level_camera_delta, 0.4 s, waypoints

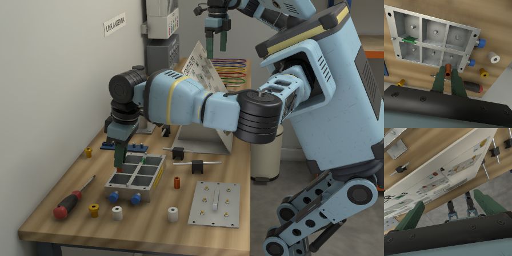R 85 334 1401, 0 100 0, 43 0 90, 110. L -189 499 907, -18 98 5, -18 1 -98, 15. Base. Camera 1468, 0 41 91, 100 1 0

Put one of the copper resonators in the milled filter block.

R500500500 L500513493500500500485 B500500500
